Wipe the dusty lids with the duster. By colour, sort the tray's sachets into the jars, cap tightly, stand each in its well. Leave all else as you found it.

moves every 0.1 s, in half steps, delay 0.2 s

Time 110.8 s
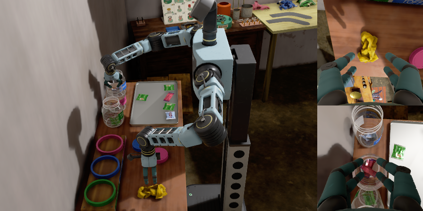C535 R417770694498589545600500504028t519478631i519522631m481522631r481478631e485712706 L473785523500600500497500600066t519541631i519459631m481459631r481541631e533695490

R600494525484516500500
R617516529482518500500
R621530528480518501500
R623542527480518501500
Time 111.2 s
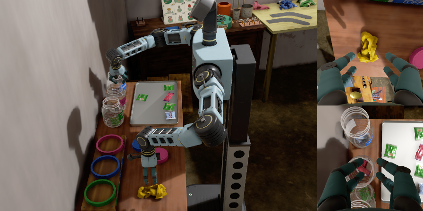C535 R428766696499592540600501498027t519478631i519522631m481522631r481478631e492711717 L473785523500600500497500600066t519541631i519459631m481459631r481541631e533695490

R623546527480520501500
R623548527479520503500
R623548527479520503500
R623550527479520503500
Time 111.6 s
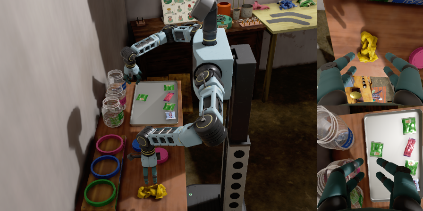C535 R448772701501596529599502488027t519478631i519522631m481522631r481478631e508712731 L473785523500600500496500600066t519541631i519459631m481459631r481541631e533695490

R624550525479520503500
R624550525479520503500
R623548527479518503500
R619546525479518503500
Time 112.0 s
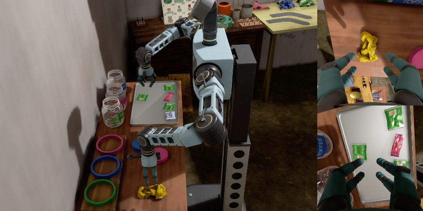C535 R468780705501599517597503476027t519478631i519522631m481522631r481478631e526706741 L473785523500600500496500600066t519541631i519459631m481459631r481541631e533695490

R612542523481518503500
R589534518486514502500
R564524513489510502500
R536514508
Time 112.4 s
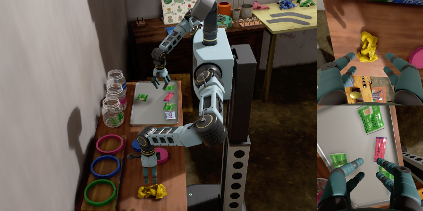C535 R489789709500600505594501466027t519478631i519522631m481522631r481478631e542694745 L473785523500600500496500600066t519541631i519459631m481459631r481541631e533696490

hold
hold
hold
hold
